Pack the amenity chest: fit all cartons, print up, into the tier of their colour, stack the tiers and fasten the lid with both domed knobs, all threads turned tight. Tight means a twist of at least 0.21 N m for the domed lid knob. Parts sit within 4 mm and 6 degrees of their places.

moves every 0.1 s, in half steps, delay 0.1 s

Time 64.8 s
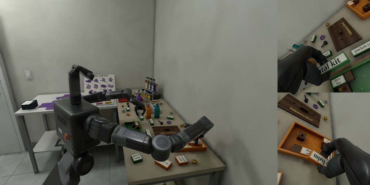C519 R593660463501600499514500599024t515527624i523566625m506566625r490541557l479541552e527620398 L502651544501600500403501477024t515473624i524434626m506434625r490458557l479460552e409621571

R441526565500470500500r500501499l500501499e504512521 L401502447499504502500e452504523
R454528552500476500500 L404504446499504502500r500499499l500499499e454508519
R470518531500484500500 L416522453499504502500
R485508514 L439554466
L463574481499502502500
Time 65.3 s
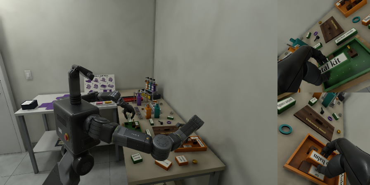C519 R582666475500600500493500600024t515527624i523566625m506566625r490542556l478542551e528623402 L480654531501600500402501480024t515473624i524435626m506434625r490457556l478459551e396622576

L483570493
L495548497
L498522499
hold
hold
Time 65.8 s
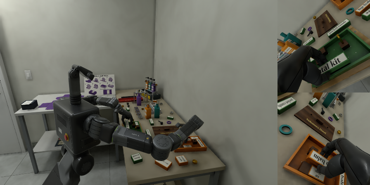C519 R582666476500600500493500600024t515527624i523566625m506566625r490542556l478542551e528624402 L477666530500600500402500481024t515473624i524435626m506434625r490457555l478458550e392631576

hold
R497498498502498501500 L497498501498498499500
R497500498 L497500501
R497504498503498499500 L497504501499498497500
R497508501 L497508501
R497510501 L497510501
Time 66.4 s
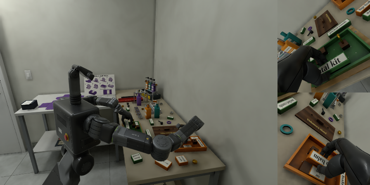C519 R582667475500600501492499600024t515527624i523566625m506566625r490542556l478542551e528624402 L477667530501600499402501480024t515473624i524435626m506434625r490457555l478458550e391631576

R497510501 L497508501
R498512499 L495508501
R497512498 L493506500
L495504501
R497500501
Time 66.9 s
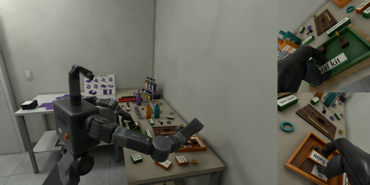C519 R582670475500600501492499600024t515527624i523566625m506566625r490542556l478542551e528625402 L476670530501600499402501480024t515473624i524434626m506434625r490457555l478458550e390633575

hold
hold
hold
Rt500506499i500497499m500497499 Lt501494499i499504499m500503499
Rt499500500i500499500m500499500 Lt501500500i500500501m500501500
Rt500499500i500501500m500501500 Lt500501500i500499500m500499500
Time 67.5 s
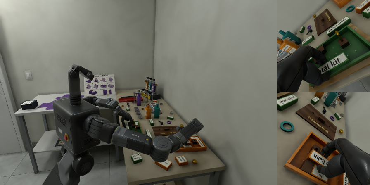C519 R582670475500600501492499600024t515527624i524566625m506566625r490542556l478542551e528625402 L476670530501600499402501480024t515473624i524434626m506434625r490457555l478458550e390633575

Rt500498500i500502500m500502500 Lt500501500i500498500m500498500
Rt500498500i500502500m500502500 Lt500502500m500498500
R497498498t500497500i500503500m500503500 Lt500502500i500497500m500497500
Rt500493500i500505500m500505500r500500503l501498502 Lt500505500i500494500m500495500r500501504l500501503
Rt500493500r500499504l501498503 Lt500504500i500495499
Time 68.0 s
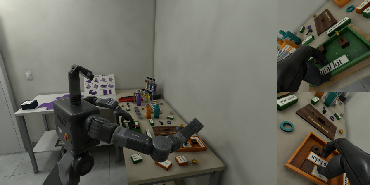C519 R582670475500600501492499600030t515524624i524570625m506570626r490542556l478542551e528625402 L476670530501600499402501480031t515476625i524431626m506430625r490457556l478459551e390633575

Rt500494500r500497504l500498506 Lr500502507l501502506
Rt500496500r500499505 Lr500501503l501501503
R492488493500504500500l500499503 L505486496r500500502
R479472481500510500500t501498500r500500504l501500502 L517468491r500500502l500500502
R475468479500512500500t501501500r500500502l501500502 L520462489
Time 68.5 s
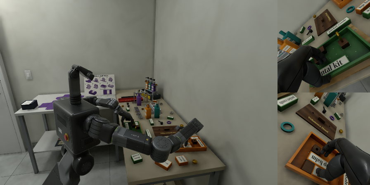C519 R581670475500600501494499600041t515517624i524573625m506573626r490541563l478539557e527625401 L477669530501600499402501480038t515480624i524427625m506427625r490459562l478460556e391633575

R483480485t500503500r500500502 L511474490r500500502e522480499
R492492498l500500501 L501492498r500500502l501500502
hold
hold
R471490474500514500500t500497500i500503500m500503499 L530480485500502500500r500501501
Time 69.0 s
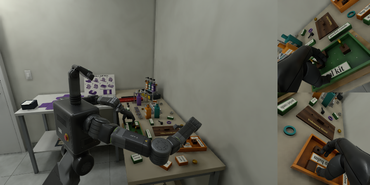C519 R578666472500600501498499600038t515520624i524573625m506573626r490540566l479539559e526623395 L480665529501600499402501480038t515480624i524427625m506427625r490459565l479461559e395629575

R443486446500530500500t500492500i500509500m500509499 L563462467502504501500
R427484430500538500500t500487500i500513500m500514500 L587458454502504501500
R425490431502536501500t500488500i500511500 L590472453500504500500
R424494435500536500500 L592490457
R425496438500536500500m500502500 L593502459500502500500e580490442
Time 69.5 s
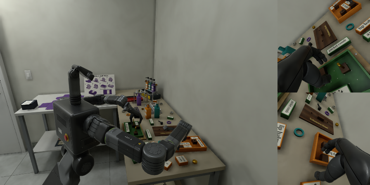C519 R565664458500600501523499597065t515507624i524587626m506587626r490541566l479539559e516614375 L498658520500600499402500482038t515480624i524427625m506427625r490460566l479461559e411626568

R425496438499536502500i500501500e427428430 L591516458501504498500e576494438
R427496434499536502500e424430440 L586524460501504498500e567498437
R425498433499538502500e422432447 L569526466e553494450
R429498435499536502500 L551520476501502498500e538482462
R436498447501530503500 L527512490e521484480
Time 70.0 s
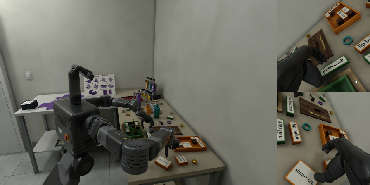C519 R549664444501600500550500587068t515505624i524588626m506588625r490541566l479539559e498596358 L517663511499600500401499485038t515480624i524426625m506427625r490460566l479461559e429624554

R451496460501524503500 L508504498
R473498479500514500500
R490498494
hold
R502500501499500502500
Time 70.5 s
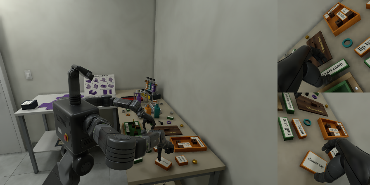C519 R539664435501600500564499577068t515505624i524588626m506588625r490541566l479539559e487587353 L521664509500600500401500485038t515480624i524426625m506427625r490460566l479461559e431622552

R499498502
hold
R496506502 L497508501e503496499
R499524502 L499524502e503492499
R500538500 L499536502e500496500
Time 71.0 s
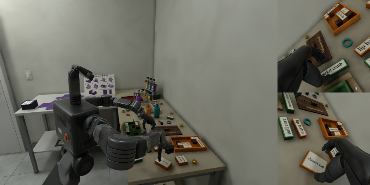C519 R539664435500600500564500577068t515505624i524588626m506588625r490541566l479539559e487587353 L521665509500600500401500485038t515480624i524426625m506427625r490460566l479461559e431622552

R500542500 L499540502e503508495
R499538502 L497540501
R498532503 L498534499
R499520502 L499520502
L499508502
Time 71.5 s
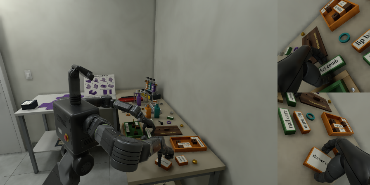C519 R539675435500600500564500577068t515505624i524588626m506588625r490541566l479539559e491590354 L521675509500600500401500485038t515480624i524426625m506427625r490460566l479461559e431624552

R497500501 L497504501
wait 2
Lt501500500
hold
R502498501
R503498502
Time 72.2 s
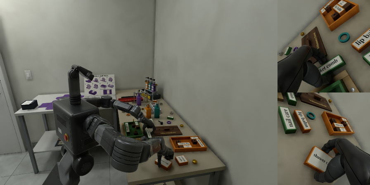C519 R539675435500600500564500577068t515505624i524588626m506588625r490541566l479539559e491591355 L521675509500600500401500485038t515480624i524426625m506427625r490460566l479461559e431624551

hold
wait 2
Rt500506500i500496500m500495500 Lt501495500i500505500m500505500
hold
Rt500506500i500496500m500495500 Li500505500m500505500
Rt500505500i500495500m500495500 Lt501495500i500505500m500506500
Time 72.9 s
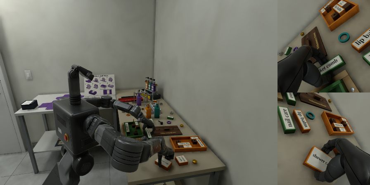C519 R539675435500600500564500577061t515509624i524585626m506584626r490541566l479539559e492591355 L521675509500600500401500485034t514479624i524430625m506430626r490460566l479461559e431624551

Rt500505500m500495500 Lt501495500i500505500m500506500
Rt500499500i500495500m500500499 Lt501494500i500505500m500506500
Rt500504500i500499500m500499499 Lt501493500i500505500m500506500
Rt500509500i500498500m500497499r500500498l500500498 Lt501498499i500505500m500501499
Rt501514499i499497499m500494499r500500497l501500497 Lt501494499i500501500m500502499
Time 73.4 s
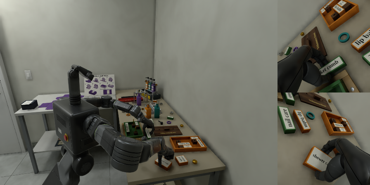C519 R539675435500600500564500577056t515510624i524581626m506582625r490541566l479539559e492591355 L521675509500600500401500486026t514478625i524437626m506438626r490460566l479461559e431624551

Ri499495499r500500497 Lt501489498i499502499m500504498r500499498l500500499
Ri499494499m500493499r500500497l501501497 Lt501485497i499503498m500506498r500500497l500500497
Rr500500497 Lt502484497i499504498r500500497
R499484502i500494500r500500497l500500498 L499488502r500500497l501500497
R499460502r500500497l500500498 L499462502r500500497
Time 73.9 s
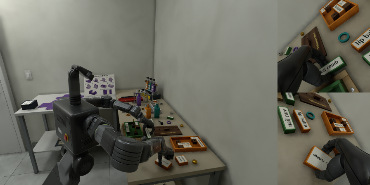C519 R540675435500600500564500577054t515513624i523581625m506581625r490540562l479540555e492591355 L521675509500600500401500485024t514477625i523438625m507438625r490460564l479461557e431625551

R500430504500498500500 L499428502i499505499r500500497l501499498
R504406509500494500500r500501497l500501498 L498402503t501487497r500500497l500500498e508440502
R520412525500486500500 L493390500e504414505
R545440550500478500500 L484390500500498500500m499507497r500499497l500500498e499416506
R564472572500470500500r499501499l500501499 L463410497e485448517
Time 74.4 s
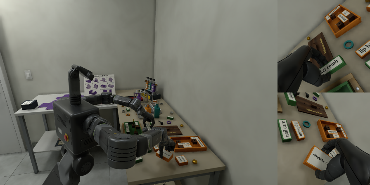C519 R541659437500600500561500579053t515513624i524581625m506581625r490541557l479541552e488587354 L521658509500600500401500485024t515476625i523437625m507438626r490460559l479460554e431614553

R574492583500468500500 L429446495
R575498585500466500500 L401478500499498502500t500487497i500506498r500499499l500499499
R573496584500468500500 L388492509
R573496582499468497500 L395498529500496500500
R574498580499468497500 L411500557r499499499l500499499
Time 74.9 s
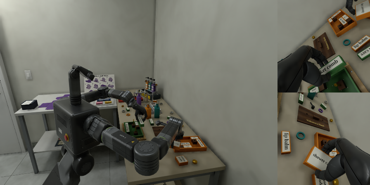C519 R557656454499600500540500592053t515513624i524581625m506581625r490542556l478541551e511607368 L506645509500600500401500484024t515476625i524437625m506438626r490459557l479459552e422607562

R575506581501468498500e567568615 L427506578e417508556
R573516582501468498500 L438520587499498502500e412514551
R570526578499468497500 L454546571e427528538
R568536574499468497500 L473578542e457546519
R562538564501470498500 L487588514
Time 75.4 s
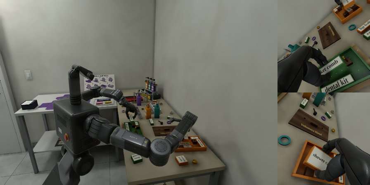C519 R578659476499600500510500599053t515513624i524581625m506581625r490542556l478541551e526624397 L486649526501600500402501481023t515476624i524437625m506438626r490458556l478458551e402610575

R548532549501478498500 L496576500
R530520532499486497500 L497550498
hold
R501498503 L496504500
hold
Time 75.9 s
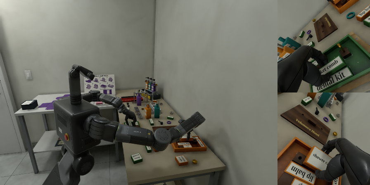C519 R588666487499600500493500600053t515513624i524581625m506581625r490542556l478541551e530625421 L485665528500600500402500481023t515476624i524437625m506438626r490458556l478458551e399620575

hold
hold
hold
R496498500
R494496499
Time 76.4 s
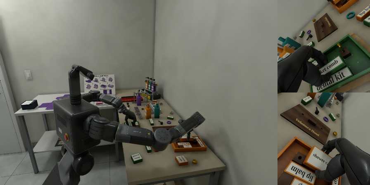C519 R588666487500600500493500600053t515513624i524581625m506581625r490542556l478541551e530625421 L485665528500600500402500481023t515476624i524437625m506438626r490458556l478458551e400620575

R495496497
hold
hold
hold
R497496501501498503500 L497498501502502492500
R497498501501498505500 L498498499505502484500
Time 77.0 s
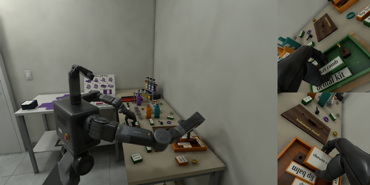C519 R588666487500600500493500600053t515513624i524581625m506581625r490542556l478541551e530625420 L485665528500600500402500481023t515476624i524437625m506438626r490458556l478458551e400620575

R498498499501498505500 L496498500505504480500
R498500499501498505500 L497500501504504481500
R498504499 L497506501503504488500
R497510501 L498512499
hold
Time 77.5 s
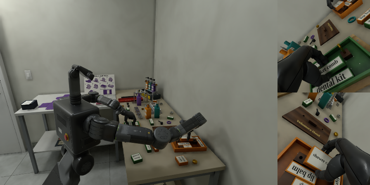C519 R588667487496600501491499600053t515513624i524581625m506581625r490542556l478541551e530625423 L485666528513599503402514484023t515476624i524437625m506438626r490458556l478458551e395623576

R498502499 L497502501
L494498499
R500496500 L489498498
R502496501 L491498499499498502500
R502496501 L497498501498498503500
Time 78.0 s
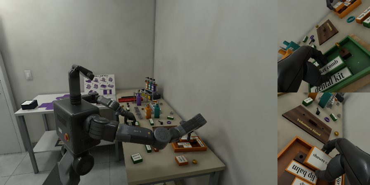C519 R588668487496600501491499600053t515513624i524581625m506581625r490542556l478541551e530625424 L485667527514599503402514485023t515476624i524437625m506438626r490458556l478458551e395624576

L502500501498500508500
L504500500499500513500
R496500500500500496500 L504500500497500517500
R494502499501500491500 L504500500497500517500e524480495
hold
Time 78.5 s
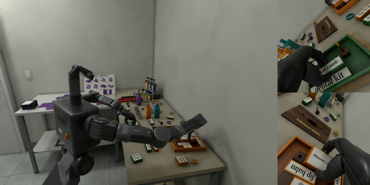C519 R589668487496600501491499600053t515513624i524581625m506581625r490542556l478541551e530625424 L485668528505600502401505484023t514476624i524437625m506438626r490458556l478458551e398622575

R494498499 L500500500
R495500501 L497508501
R495506501 L497516501
hold
R497500501
